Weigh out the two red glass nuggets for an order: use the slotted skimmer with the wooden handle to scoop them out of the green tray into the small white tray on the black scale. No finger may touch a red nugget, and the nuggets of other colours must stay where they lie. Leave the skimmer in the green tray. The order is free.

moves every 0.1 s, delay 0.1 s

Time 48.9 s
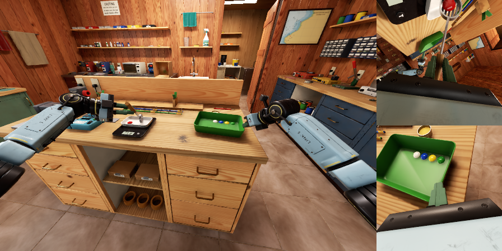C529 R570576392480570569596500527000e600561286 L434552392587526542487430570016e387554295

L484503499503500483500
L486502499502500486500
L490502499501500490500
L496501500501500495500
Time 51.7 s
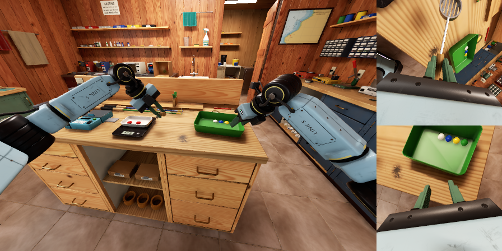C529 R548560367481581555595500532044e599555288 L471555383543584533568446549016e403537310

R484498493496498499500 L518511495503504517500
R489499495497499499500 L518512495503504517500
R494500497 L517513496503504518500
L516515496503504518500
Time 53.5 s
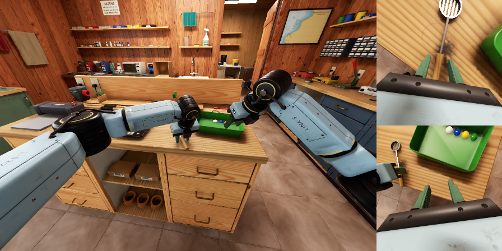C529 R543560365481584551594500534044e596554291 L491584378485590541594500535041e434538319

R498500500 L490479499500502500500
R487502502 L482469498500504500500
R475505504 L474466497500505500500
R462507506 L466468495500506500500
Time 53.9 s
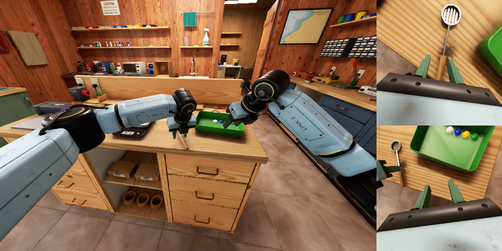C529 R539561366481584551594500534044e592554293 L485574377487590541595500531041e425533318

R453508507e465502514 L463472491500507500540
R448509507 L461477488500507500540
R448511507500501500500 L459480486500507499540
R449512508 L459484483499507500540
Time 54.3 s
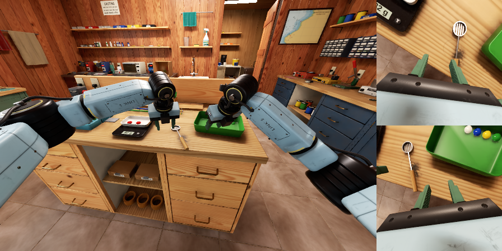C529 R521564368481584551594500534044e580554297 L471564374490590543597500522060e412529314

R450516508 L459486481499507500536
R456523507 L459487481500507500500
R463530506 L458487481500507500500
R474531505 L459488481499506500500
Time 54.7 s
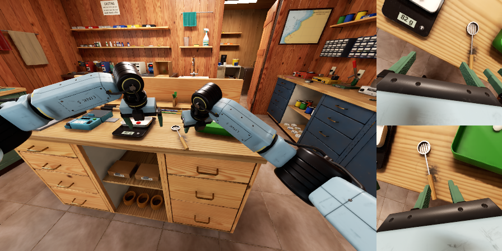C529 R500571371482584551594500533044e564554300 L453557365496590543599499511110e393528304

R484527503 L461488481499506500500
R493517502 L467490484500506500500
R498507500 L476492488500504500500e481498479
L487496494e491496489
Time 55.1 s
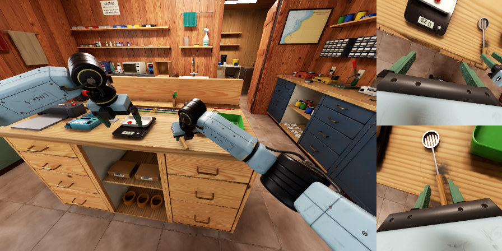C529 R492582373482584551594500533044e557557299 L436552357500590543600499502110e379528291

hold
hold
hold
hold
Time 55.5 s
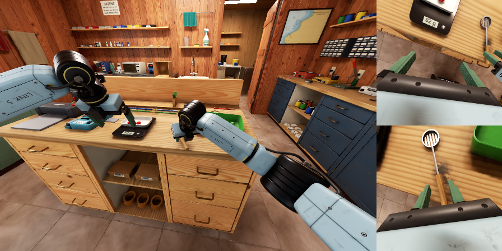C529 R492583373482584551594500533044e557558299 L433552356500591542600500501110e377527288

R500502501 L500500500
R500504501
R500506501500499500500
R501506501500499500492
R501506501500499500500
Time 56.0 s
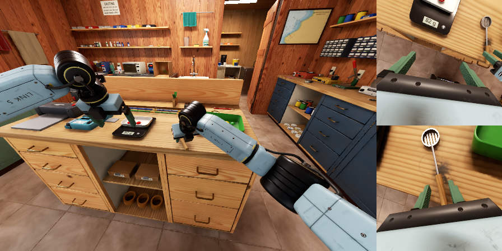C529 R492585373481584551594500534041e557559299 L433552356500591542600500501110e377527289

R501506501
R500506501
R500506500
R500505500
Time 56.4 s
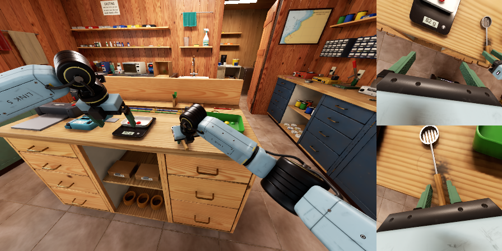C529 R492587374481584551594500535036e558559298 L433552356500591542600500501110e377527289

R500505500
R500506500
R500500500
hold
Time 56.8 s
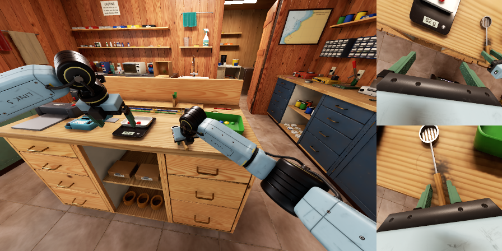C529 R492588374481583552594500535036e558560298 L433552356500591542600500501110e377528289

hold
hold
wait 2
R500500500500500500464
hold
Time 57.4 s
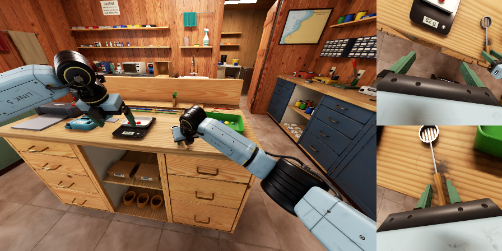C529 R492588373481584551594500535036e558560298 L433552356500591542600500501110e377527289

hold
hold
hold
hold
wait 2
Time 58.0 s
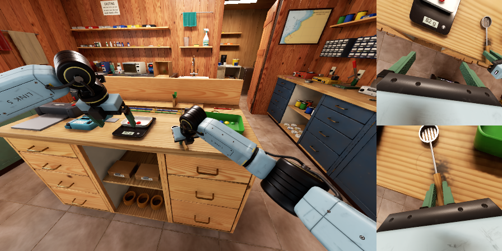C529 R492588373481584551594500535017e558560298 L433552356500591542600500501110e377527289

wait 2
R504490502500499500500
R509478505
R516469509501498499500
R523466512501496498500
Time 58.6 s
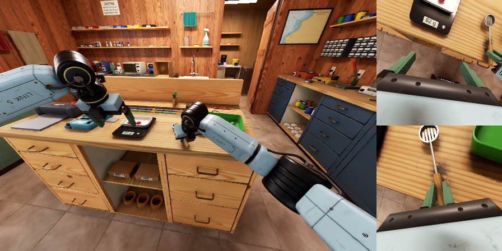C529 R495582375481584551593500536017e560555300 L433552356500591542600500501110e377527288

R530470516502494497500
R535477519503493497500
R538485521503492496500
R540490521503490495500
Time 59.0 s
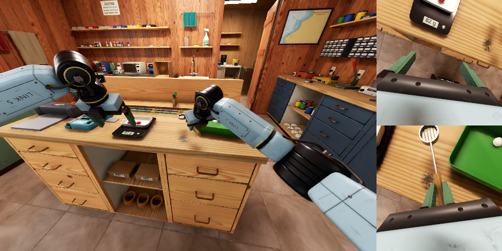C529 R506571381480583551590495543017e565550301 L433552356500591542600500501110e377527289

R541495522504490495500
R542497522504490496500
R542498522503490496500
R541499522503491495500
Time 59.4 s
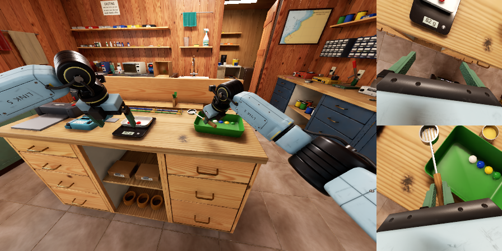C529 R524569391477582552582487556017e572545301 L433552356500591542600500501110e377527288

R541501522504491495500
R540501521504491495500
R534500518503493496500
R524500513502495497500
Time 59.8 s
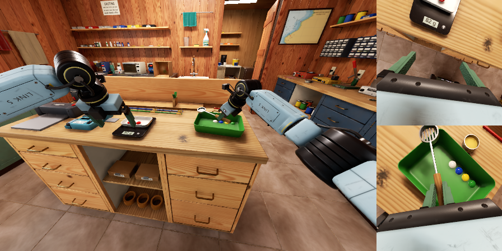C529 R542569400476582552572479566017e574540301 L433552356500591542600500501110e377527288

R513500507501497498500
R505500503
hold
hold
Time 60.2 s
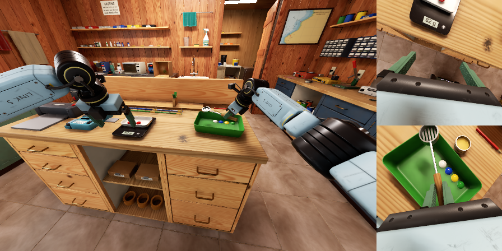C529 R549569404475581552568476569017e570535302 L433552356500591542600500501110e377527289

hold
R501509500500499500500
R501518499
R501525499
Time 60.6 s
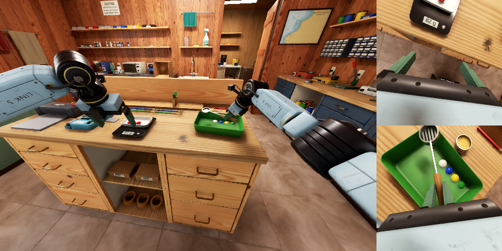C529 R549572404475582552567476570017e570536302 L433552356500591542600500501110e377527289

R501527499
R500524499
R500519500
R500513500
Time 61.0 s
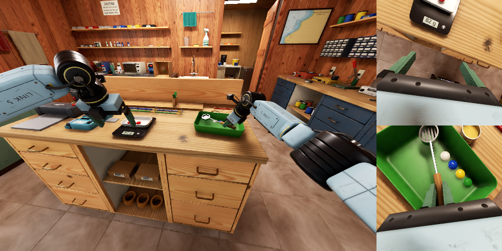C529 R549582404475582552567476570017e572543301 L433552356500591542600500501110e377527288

R500508500500500500514
hold
R500502500
hold
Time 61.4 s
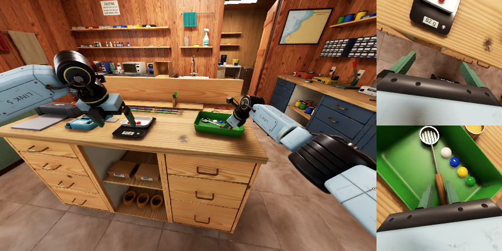C529 R550585404475581552567476570031e571544301 L433552356500591542600500501110e377527289

hold
hold
R500490499
R500479498
R502467496
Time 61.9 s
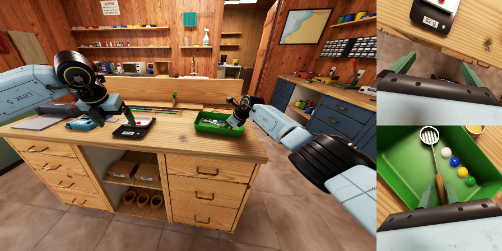C529 R549584404475581552567476570031e572544301 L433552356500591542600500501110e377527288

R504458494
R507455488e518490497
R512457481500500500540
R518464474500500500540
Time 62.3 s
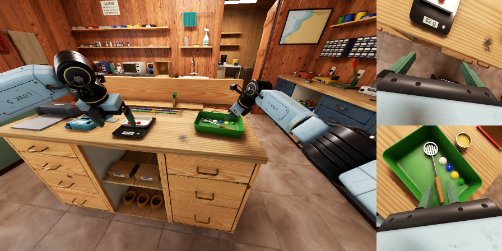C529 R552565400475581552567476570032e581539299 L433552356500591542600500501110e377528289

R521469469500500500540
R523474466499499501540
R524476464499499501540
R525477464500500500528
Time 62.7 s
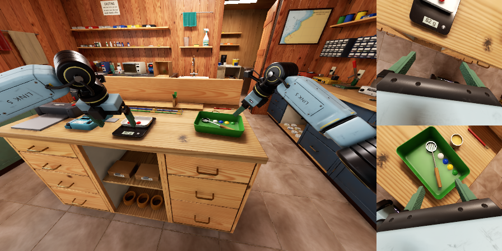C529 R561551386475581552567476570090e598540292 L433552356500591542600500501110e377527289

R524478465
R520483471
R515488478
R508494488
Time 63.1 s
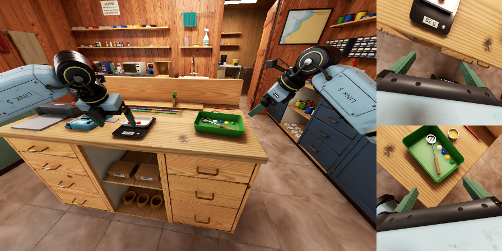C529 R571543372475581553567475570110e609539285 L433552356500591542600500501110e377527289

hold
hold
R500500501
hold
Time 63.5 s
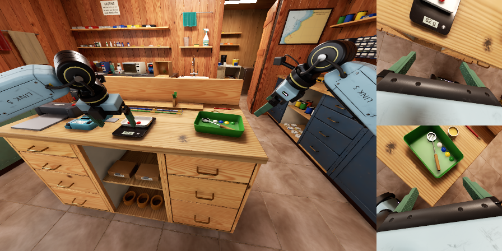C529 R572542370475581553567476570110e609539284 L433552356500591542600500501110e377527288

hold
hold
hold
hold
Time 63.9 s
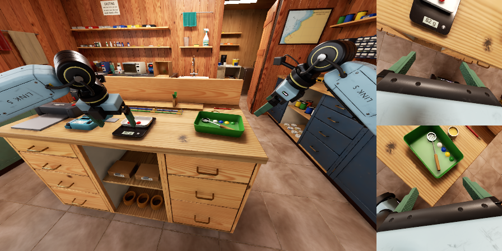C529 R572542370475581552567476570110e609539285 L433552356500591542600500501110e377527289

hold
hold
hold
hold
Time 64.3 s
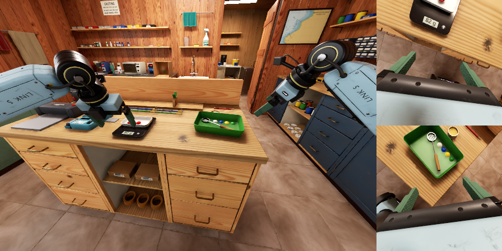C529 R572542370475581552567476570110e609539285 L433552356500591542600500501110e377527289

done
